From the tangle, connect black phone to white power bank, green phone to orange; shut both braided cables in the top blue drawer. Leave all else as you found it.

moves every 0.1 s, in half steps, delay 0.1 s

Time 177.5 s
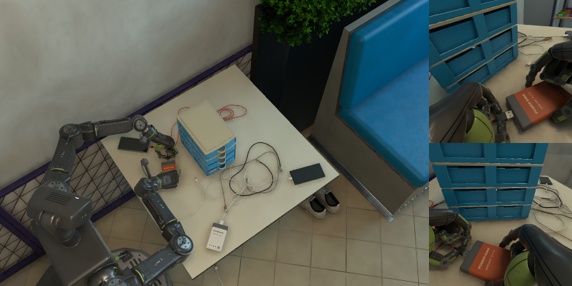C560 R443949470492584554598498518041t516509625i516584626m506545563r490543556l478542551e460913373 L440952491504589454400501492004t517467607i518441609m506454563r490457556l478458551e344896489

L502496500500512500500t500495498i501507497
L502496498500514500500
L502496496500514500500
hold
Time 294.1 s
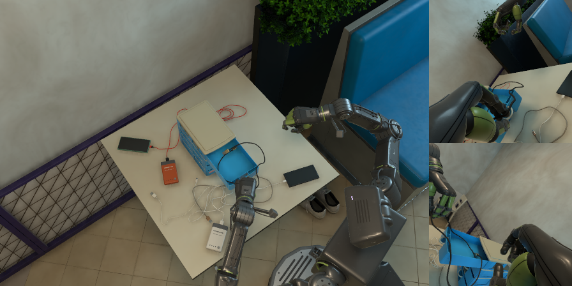C560 R567871476443582496418443494008t518531606i518564607m506543574r490540566l479539559e673891484 L530889422505594534486534407006t515464625i524444626m506442625r490460566l479461559e501866312

Lt500501500
L500496496
L500490494
L500482492
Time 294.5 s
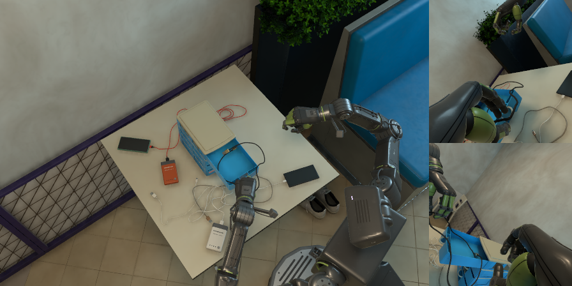C560 R567871476443582496418443494008t518531606i518564607m506543574r490540566l479539559e673891484 L529889422505594534486534407014t515468625i524439625m506439625r490460566l479461560e501866312

L500484494
Li500501500
hold
Lt500494500i500504500m500505500
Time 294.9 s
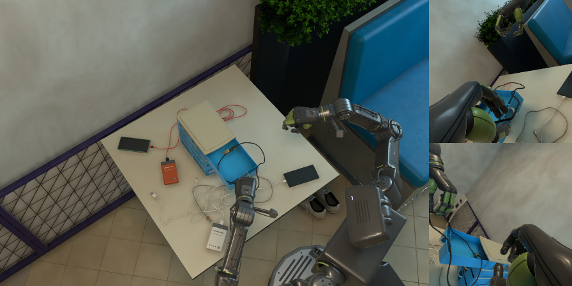C560 R567871476443582496418443494008t518531606i518564607m506543574r490540566l479539559e673891484 L529887421505594534486534407014t515468625i524439625m506439625r490460566l479461560e501866311

Li500504500
Lt500494500i500504500m500505500
Lt500494500i500504500m500506500
Lt500494500i500504500m500506500
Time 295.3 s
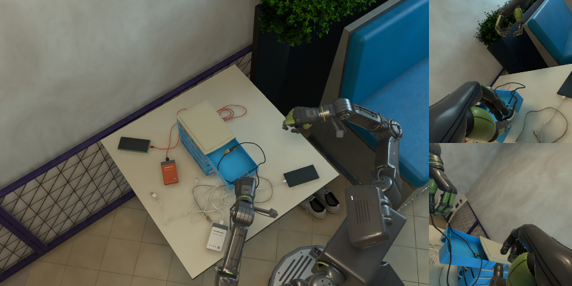C560 R567871476443582496418443494008t518531606i518564607m506543574r490540566l479539559e673891484 L529887421505594534486534407003t515462625i524443625m506444626r490460566l479461560e501866311

Lt500493499i500505500m500506499
Lt500493499i500505500m500507499
Lt500496499i500506500m500507499
Lt500497499i500507499
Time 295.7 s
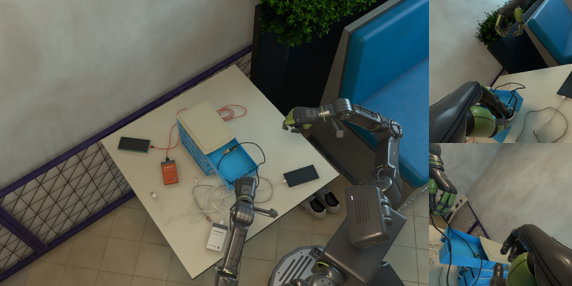C560 R567871476443582496418443494008t518531606i518564607m506543574r490540566l479539559e673891484 L529887421505594534486534407000t515461626i524446626m507447627r490460566l479461560e501866311

Lt500492497i499504498m499505497
Lt500485496i498505498m498507496r500500498l500500498
Lt501480494i497506497m498508495r500500497l500500497
Ll501500497
